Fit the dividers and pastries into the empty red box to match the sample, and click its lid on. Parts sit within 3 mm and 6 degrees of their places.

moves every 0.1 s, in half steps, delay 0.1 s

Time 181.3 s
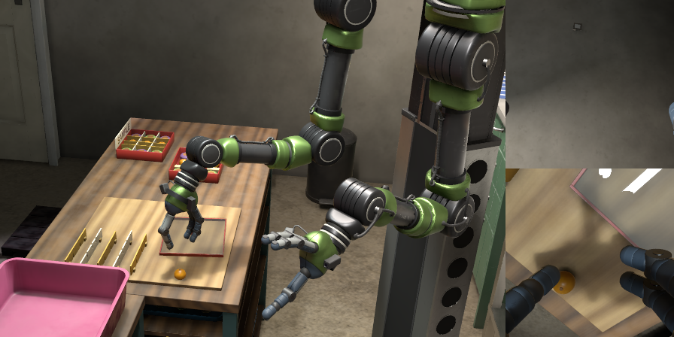C527 R463734613497600498568504573048t500467645i512532647m488532646e552688668 L516671490427500432500600500126t500575645i512426647m488426647e615687582

R506540446501492496500
R504530474500496498500
hold
hold
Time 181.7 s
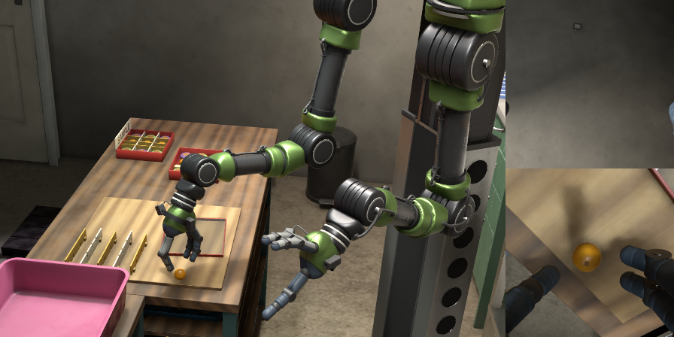C527 R464740601500600500564500577048t500467645i512532647m488532646e547687663 L516671490427500432500600500126t500575645i512426647m488426647e615687582

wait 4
R502500502
R501500504
hold
hold
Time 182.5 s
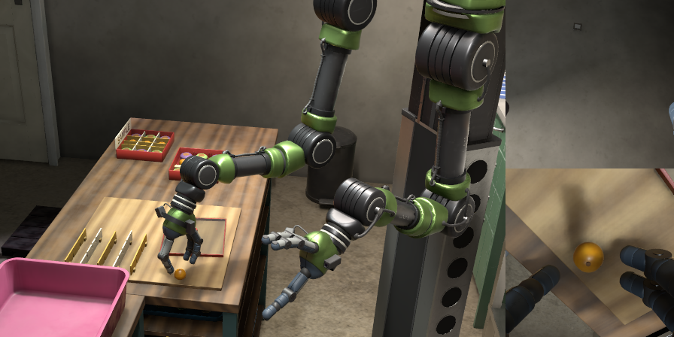C527 R464741601500600500564500577048t500467645i512532647m488532646e546687663 L516671490426500432500600500126t500575645i512426647m488426647e615687582

hold
Rt500504500i500495500m500496500
Rt500505500i500494500m500495500
Rt500505500
Rt500504499i500496499
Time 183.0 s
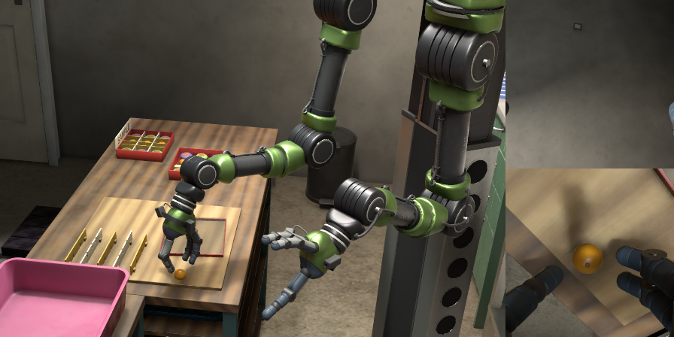C527 R464741601500600500564500577041t500471645i512528647m488528646e547687663 L516671490426500432500600500126t500575645i512426647m488426647e615687582

R500500500t500512497i500491498m500491498
R500504498t500501500i500499500m500499500
R500508498t500498501i500502501
R500510498i500504501
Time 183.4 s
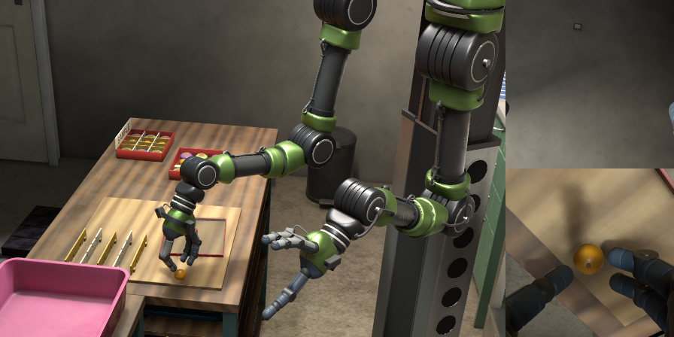C527 R464742601500600500564500577030t500477644i512523646m488524646e546687663 L516671490426500432500600500126t500575645i512426647m488426647e615687582

R500512498t500497501
R500512498
R500514500
R500512500
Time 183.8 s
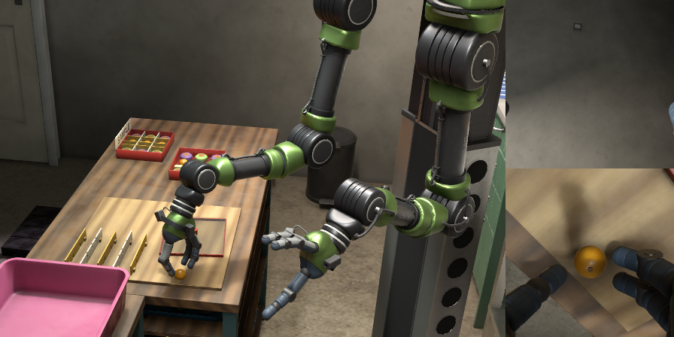C527 R463744600500600500564500577036t500473646i512526647m488526646e546687663 L516671490426500432500600500126t500575645i512426647m488426647e615687582

R502514500
R502514500
R502514500
R502510502
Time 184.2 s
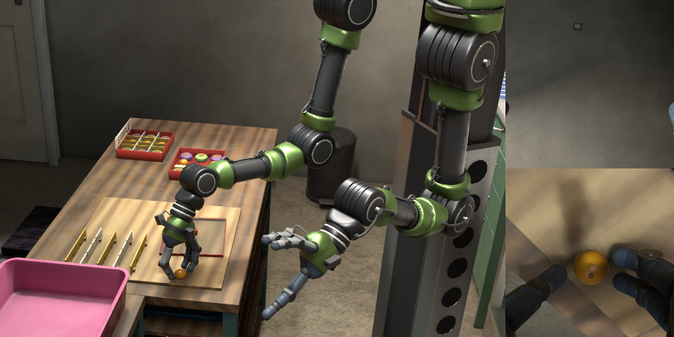C527 R463746600500600500564500577036t500473646i512526647m488526646e546687663 L516671490426500432500600500126t500575645i512426647m488426647e615687582

hold
R502502502
hold
hold
hold
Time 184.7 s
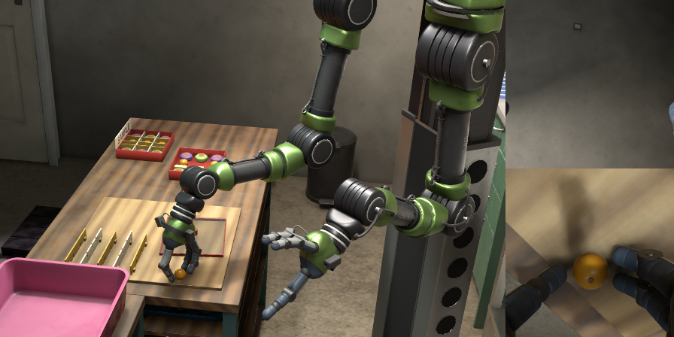C527 R463748600500600500564500577036t500473646i512526647m488526646e546687663 L516671490426500432500600500126t500575645i512426647m488426647e615687582

Rt500505500i500494500m500496501
hold
Rt500506500m500495500
Rt500506500i500494500m500494500
Rt500505500i500494500m500494500
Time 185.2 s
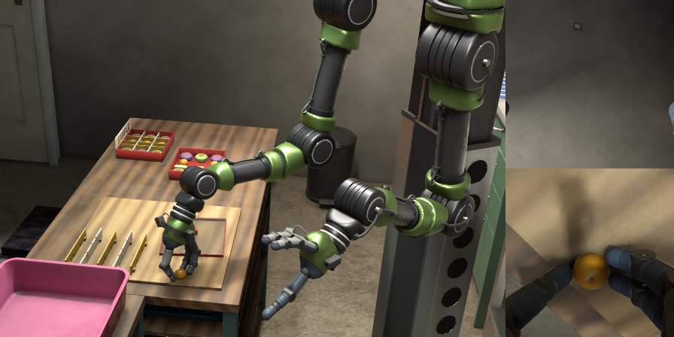C527 R463748600500600500564500577026t500478646i512521647m488522647e546687663 L516671490426500432500600500126t500575645i512426647m488426647e615687582

Rt500501500i500499500m500494500
Rt500504499i500497499m500498499
Rt500505498
R502488502t500507498i500496499m500497499
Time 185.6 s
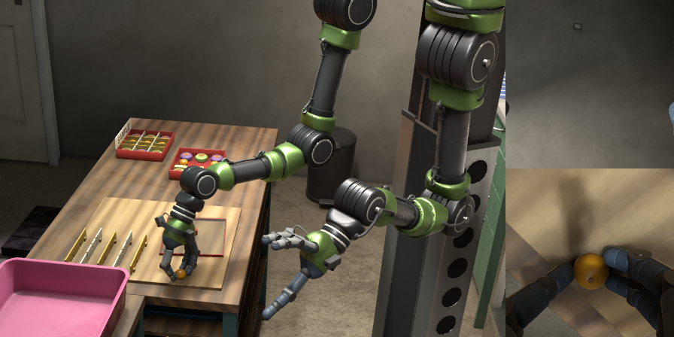C527 R463748600500600500564500577023t500479646i512519647m488519647e546687663 L516671490426500432500600500126t500575645i512426647m488426647e615687582

R501464504m500496499
R501444523500504500500t500505499
R501438560500508500500
R500448598500512500500
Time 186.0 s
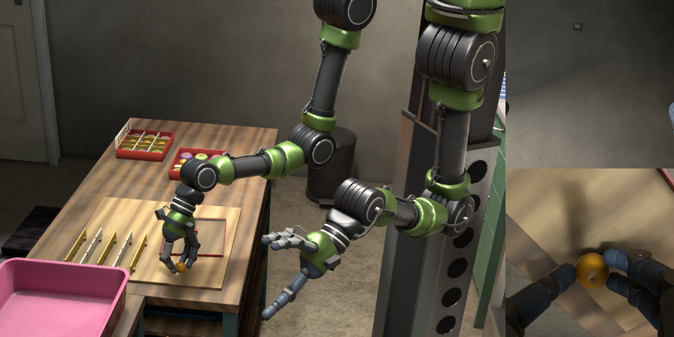C527 R463742602500600500564500576021t500481646i512519647m488520647e546687663 L516671490426500432500600500126t500575645i512426647m488426647e615687582

R500466625500516500500
R499482637500520500500
R500492642500522500500
R500496642502524500500
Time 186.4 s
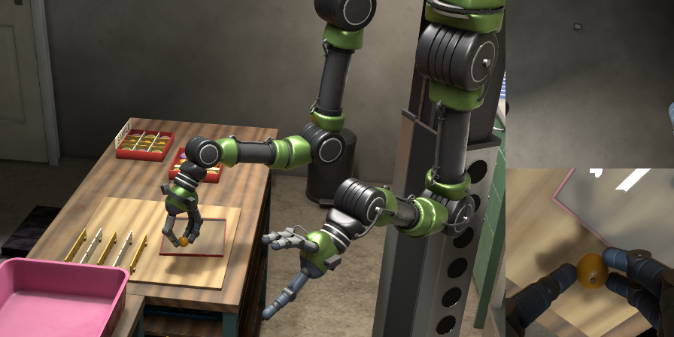C527 R463736623500600499572501570021t500481646i512519647m488519647e554688670 L516671490426499432499600500126t500575645i512426647m488426647e615687582

R500498642502524498500
R500500642502526498500
R498500641502528500500
R500500642502528500500
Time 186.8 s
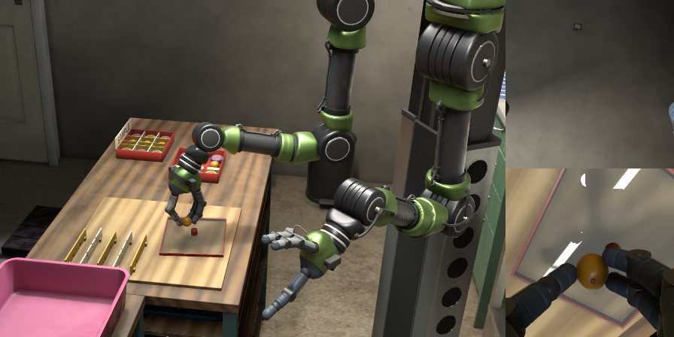C527 R463736647500600499581500559020t500482646i512518647m488519647e561689673 L516671490426500432500600500126t500575645i512426647m488426647e615687582

R500498644502530500500
R500500644502530500500
R500500644502530500500
R498500641502530500500
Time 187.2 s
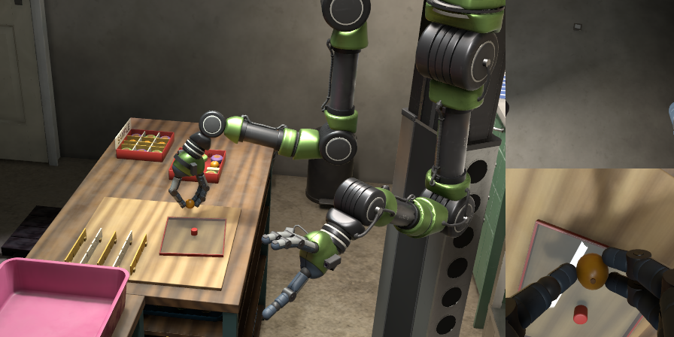C527 R463736671500600499590501543020t500482646i512518647m488519647e565689673 L516671490426500432500600500126t500575645i512426647m488426647e615687582

R498498641502530500500
R498498643502530498500
R500500644502530498500
R500500644502530500500
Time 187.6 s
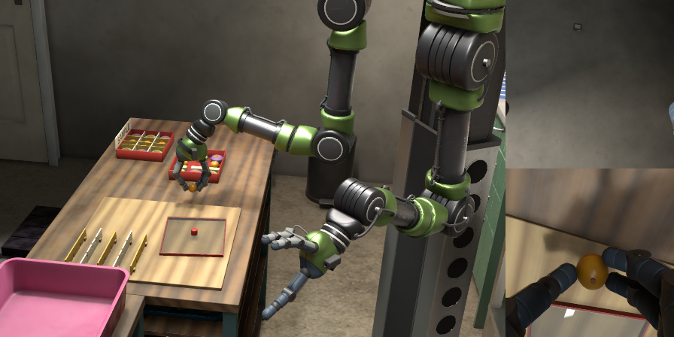C527 R463736696500600499596500527020t500482646i512518647m488519647e562689673 L516671490426500432500600500126t500575645i512426647m488426647e615687582

R500500644502530500500
R498498643502528500500
R500498644502526498500
R500498644502524498500
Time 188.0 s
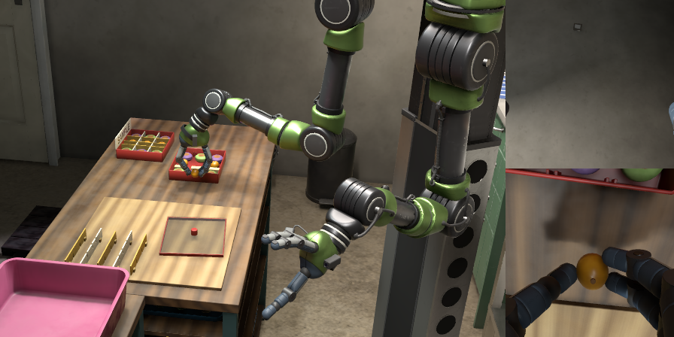C527 R463736720500600499599500510020t500482646i512518647m488519647e555688677 L516671490426500432500600500126t500575645i512426647m488426647e615687582

R500498644502522500500
R499500637502520500500
R499504629502518500500
R501508611502514500500
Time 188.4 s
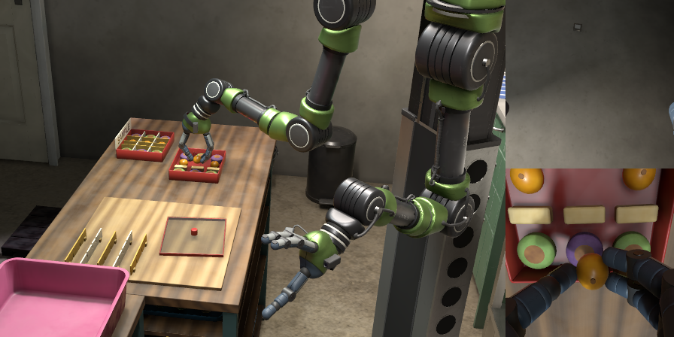C527 R463736744500600499600500497020t500482646i512518647m488519647e546687686 L515671490426500432500600500126t500575645i512426647m488426647e615687582

R503512587502510500500
R503514560502506500500
R503508531502504500500
hold
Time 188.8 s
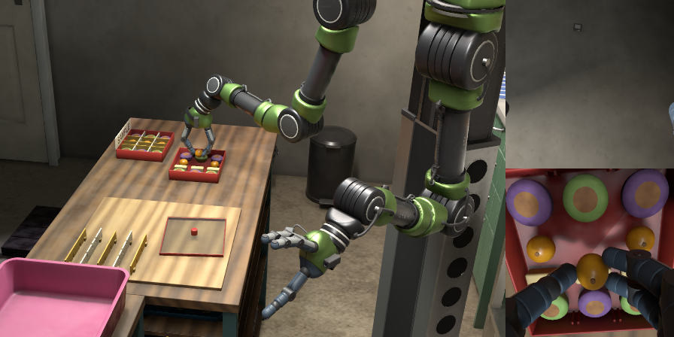C527 R463739759500600499600500491020t500482646i512518647m488519647e541684695 L515671491426500432500600500126t500575645i512426647m488426647e615687582

hold
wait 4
R503498497
hold
hold
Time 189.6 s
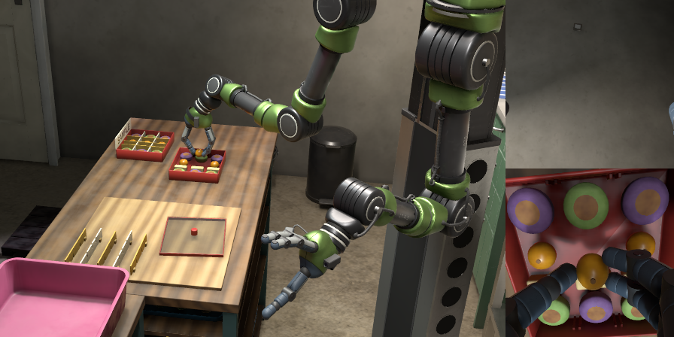C527 R463739759500600500600500491020t500482646i512518647m488519647e540684695 L515671490426500432500600500126t500575645i512426647m488426647e615687582

hold
R502510500
R500522500
R500534502
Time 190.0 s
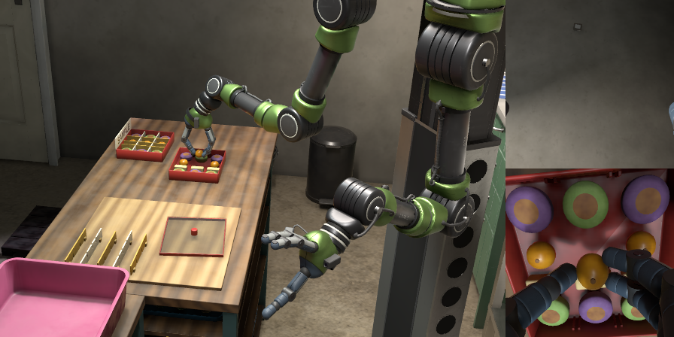C527 R463740759500600500600500491020t500482646i512518647m488519647e541684695 L515671490426500432500600500126t500575645i512426647m488426647e615687582

R500536500
R502536500
R502530500
R502520500
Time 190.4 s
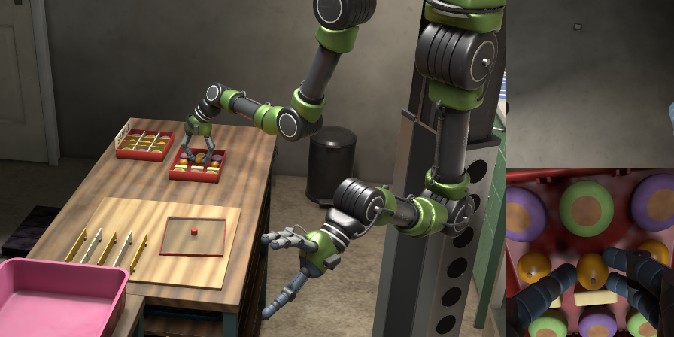C527 R463746759500600500600500491020t500482646i512518647m488519647e540683696 L515671490426500432500600500126t500575645i512426647m488426647e615687582

R502512498
R502506498
R502502498
hold
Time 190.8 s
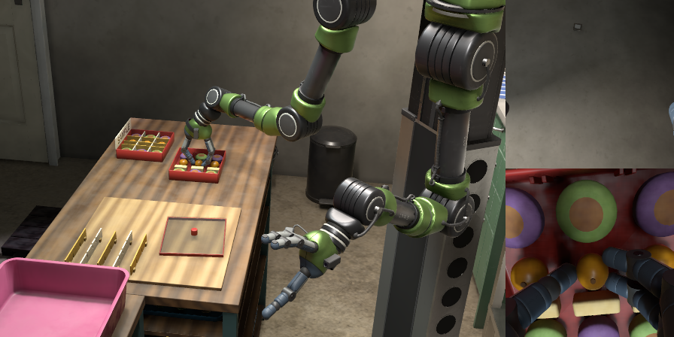C527 R463749759500600500600500491020t500482646i512518647m488519647e540683696 L515671490426500432500600500126t500575645i512426647m488426647e615687582

Rt500503499m500495498
hold
hold
Rt500502500i500498500m500498500
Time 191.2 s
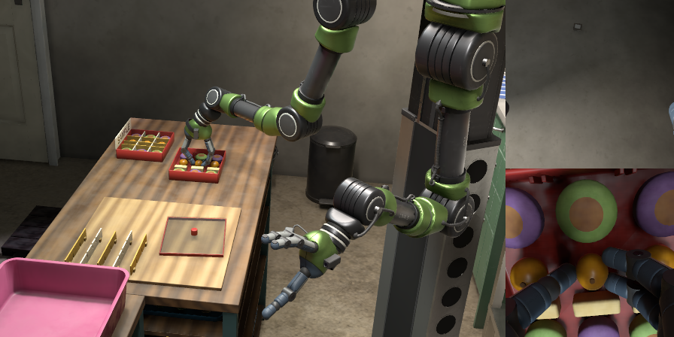C527 R463749759500600500600500491020t500481646i512518647m488518646e540683696 L515671490426500432500600500126t500575645i512426647m488426647e615687582

Rt500501500i500501500m500501500
Rt500499500i500502500m500502500
Rt500497500i500503500m500503500
Rt500496500i500504500m500504500
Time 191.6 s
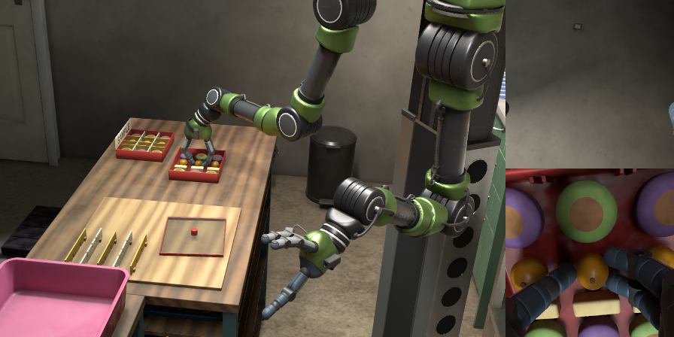C527 R463749759500600500600500491023t500480646i512520647m488520647e540683696 L515671490426500432500600500126t500575645i512426647m488426647e615687582

Rt500496500i500504500m500504500
Rm500502500
hold
hold
Ri500500499
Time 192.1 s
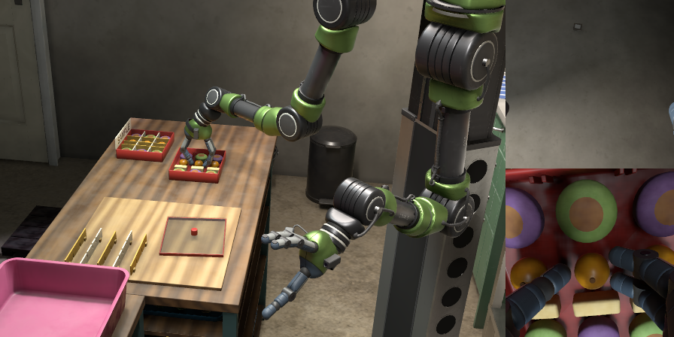C527 R463749759500600500600500491031t500476646i512523647m488524647e540683696 L515671490426500432500600500126t500575645i512426647m488426647e615687582

hold
Ri500499500m500499500
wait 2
R502494500 L502496498
R502482500e500484500 L502484498e500484500
R502464500e500466500 L504466499e500466500
R502446498e500452500 L504448499e500452500
R502434498e500448500 L504436499e497448497
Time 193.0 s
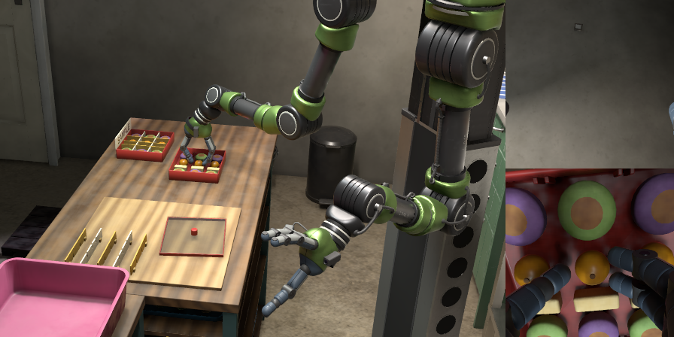C527 R463746759500600500600500491030t500476646i512523647m488523647e540681696 L515669490426499432500600500126t500575645i512426647m488426647e615685582

R502434498e500448500 L502436498e497448497
R502440498e500448500 L502440498e497448497
R502446498e500448500 L502446500e500448500
R502448500e500448500 L502450500e502448500
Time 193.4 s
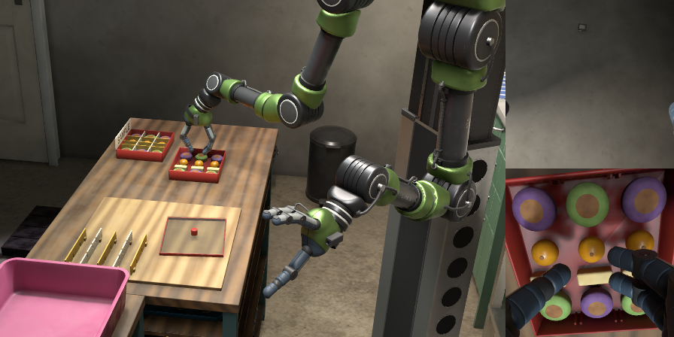C527 R463736759500600500600500491030t500476646i512523647m488523647e540672696 L515658490426500432500600500126t500575645i512426647m488426647e615676581

R502452500e500448502 L504452501e502448502
R502460500e498448502 L504462499e505448505
Re500464502 Le505464505
hold
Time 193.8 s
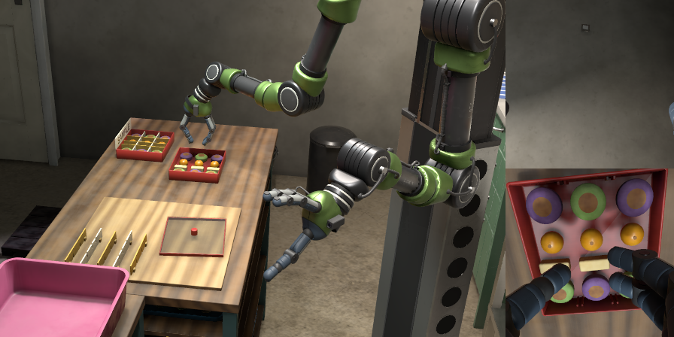C527 R463728759500600500600500491030t500476646i512523647m488523647e540663696 L515650491426500432500600500126t500575645i512426647m488426647e615667581

hold
R502496498
L502496498
hold
hold
